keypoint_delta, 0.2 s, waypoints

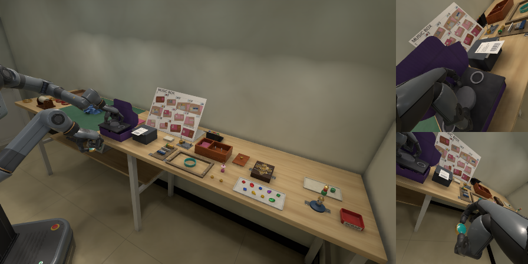R -449 528 782, -1 100 4, 81 -2 58, 12, tips 17 26 108, 25 64 109, 6 45 63, -14 43 57. L -507 583 1190, 1 100 0, -83 1 -56, 31, tips 17 -14 112, 27 -79 113, 6 -45 63, -14 -43 56. Base. Camera 670, 3 45 89, 100 -7 0

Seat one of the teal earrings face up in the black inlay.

R500500500510500507491500493t502506498i499492496m500500501r500500500 L508507511510499507484500491t502487498i499512497m500500500r500500500 B500500500
